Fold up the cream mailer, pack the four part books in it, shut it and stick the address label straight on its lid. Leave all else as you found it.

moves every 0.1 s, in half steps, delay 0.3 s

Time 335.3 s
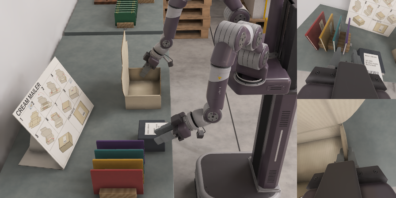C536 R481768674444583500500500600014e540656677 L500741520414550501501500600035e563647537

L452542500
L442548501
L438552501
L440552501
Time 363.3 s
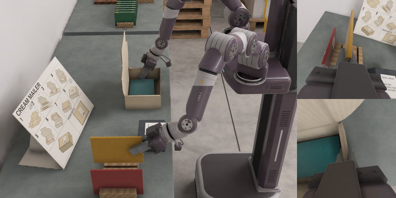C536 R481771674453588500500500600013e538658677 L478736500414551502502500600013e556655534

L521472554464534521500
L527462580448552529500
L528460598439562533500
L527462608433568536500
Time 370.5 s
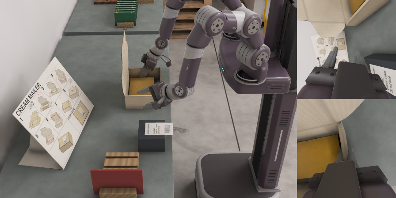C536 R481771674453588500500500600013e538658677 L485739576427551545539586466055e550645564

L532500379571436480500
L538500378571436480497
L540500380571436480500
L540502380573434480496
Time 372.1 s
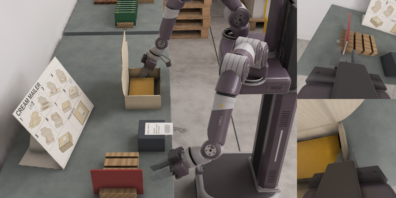C536 R481771674453588500500500600013e538658677 L495750482413550503503499600037e566667521

hold
L498500502
L482508502
L462520501
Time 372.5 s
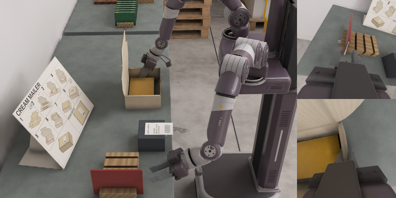C536 R481771674453588500500500600013e538658677 L495750482413550502502500600037e566668521

L442532503
L432538502
L442532503
L460520503
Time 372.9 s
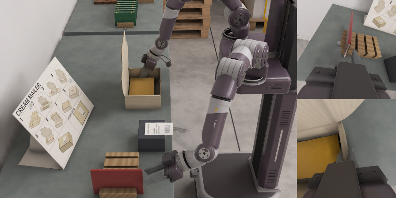C536 R481771674453588500500500600013e538658677 L489753482413550502502499600037e563672521

L482508502
hold
hold
L500496502498500500463
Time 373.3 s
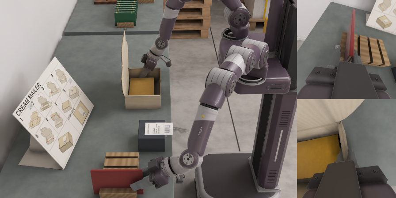C536 R481771674453588500500500600013e538658677 L478759482413550502502499600037e556682522

L500498502
hold
hold
hold
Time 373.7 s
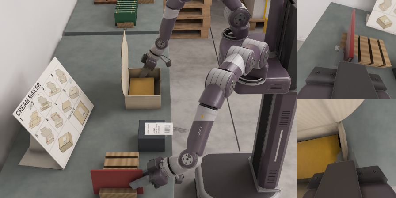C536 R481771674453588500500500600013e538658677 L477759482413550502502500600014e556683523

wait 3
L502492498
L502470498
L502440500
L503412506
L501400514
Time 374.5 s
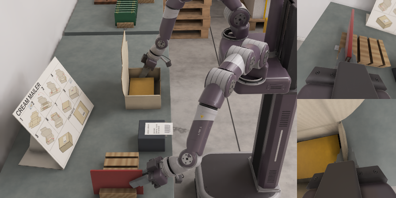C536 R481771674452588500500500600013e538658677 L477759482414550502502500600013e555683523

L500414524
L500440528
L500468520
L501486508
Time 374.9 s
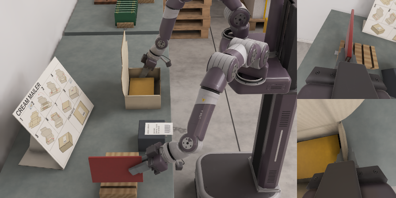C536 R481771674452588500500500600013e538658677 L478742484414550501501501600013e557669525

hold
hold
hold
hold
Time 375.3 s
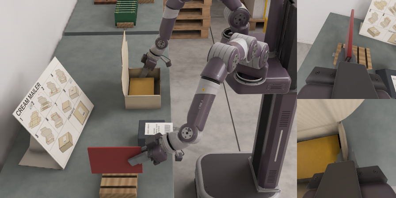C536 R481771674453588500500500600013e538658677 L477737487414550501502500600013e557662528

L502496504
L502494504
L502494504500500502500
hold
hold
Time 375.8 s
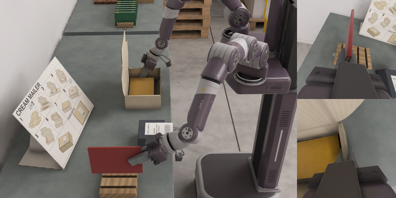C536 R481771674452588500500500600013e538658677 L478737487414550501502500600013e557661528

L509486529485516509500
L517474561467534519500
L525462586452548528500
L529460604443558533500
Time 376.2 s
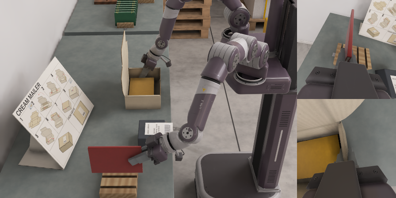C536 R481771674452588500500500600013e538658677 L478736488413549502503501600013e558661529

L528462614437562536500
L524464616437564538500
L522468617437566536500
L520472617437566536500
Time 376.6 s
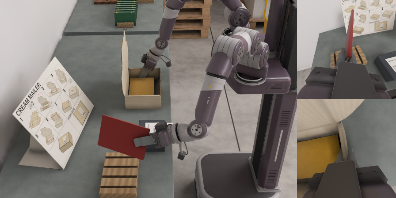C536 R481771674453588500500500600013e538658677 L483729506408535520534540585013e561656531

L516474619437566538500
L514480619437564538500
L510484620437564538500
L508486620439564535500
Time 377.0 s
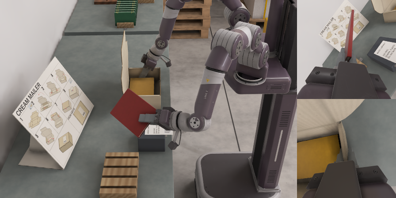C536 R481771674453588500500500600013e538658677 L487724530416528547547581536013e561653535

L506492620446556529500
L504494622456546524500
L502498622473530516500
L498502623485518511500
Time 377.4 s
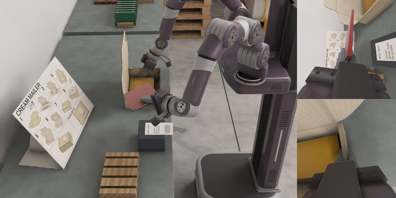C536 R481771674453588500500500600013e538658677 L489721555436536568527593476013e557647544

L494506623491512507500
L492510623490510505500
L490514623490510505500
L487516624490510505500
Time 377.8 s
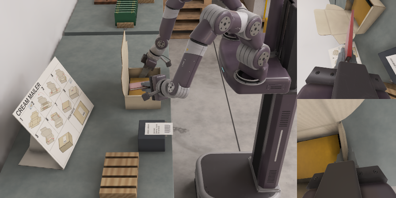C536 R481771674453588500500500600013e538658677 L488722581445543572510589455013e554641558

L483520626490512505500
L482526618492510505500
L491544587496506504500
L501560556
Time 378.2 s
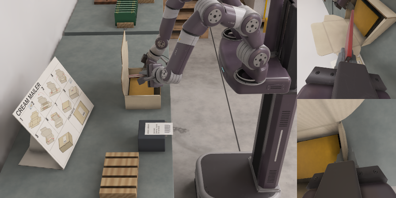C536 R481771674453588500500500600013e538658677 L485725607449546572503585448013e550640573

L504562546
L502554550
L503544560
L504538566
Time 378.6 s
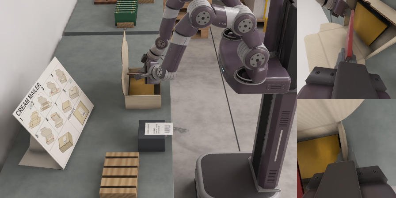C536 R481771674453588500500500600013e538658677 L483736624450547573499584445013e544646583

L503530554
L503526534500500498511
L503514516
hold
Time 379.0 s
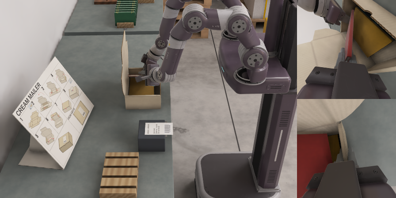C536 R481771674453588500500500600013e538658677 L483745637450547573499584445013e539654591

hold
L502500500498500500510
L502512498482500502500
L501526494468500501512
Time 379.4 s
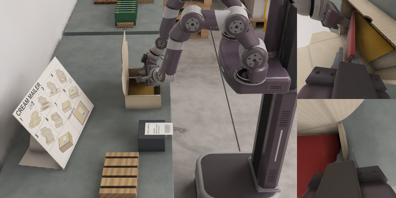C536 R481771674452588500500500600013e538658677 L483748640451547573500584445024e538657594

L501532492464498501500
L499530494468498503515
L498530498468496505500
L496528500466494507518
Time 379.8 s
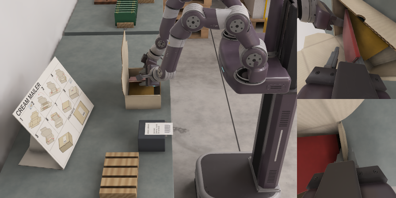C536 R481771674452588500500500600013e538658677 L483752639450558565499575433047e539656596

L498522500468494507500
L500514500472496506514
L498504500479494508500
L496496496487492511500
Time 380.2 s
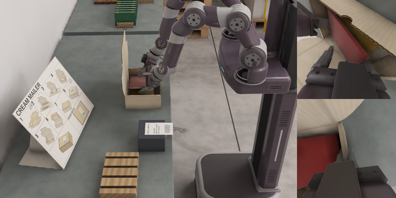C536 R481771674452588500500500600013e538658677 L482759638446569548499557418080e541656602

L495494490495494512500
L496496482501496508500
L498498478
L502498480
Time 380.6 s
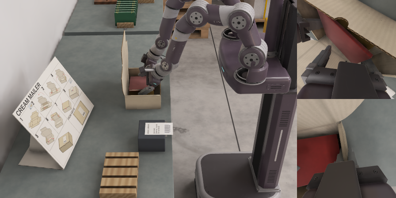C536 R481771674452588500500500600013e538658677 L481760638440571537500546411094e545656607

L503498488
hold
hold
hold
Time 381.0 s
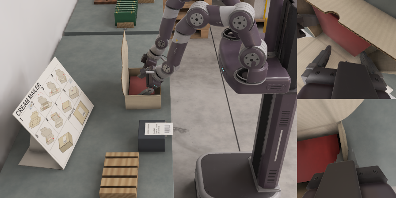C536 R481771674452588500500500600014e538658677 L481759634438569536500546411094e545657605

hold
hold
L502500498
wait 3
L505474492502500500500
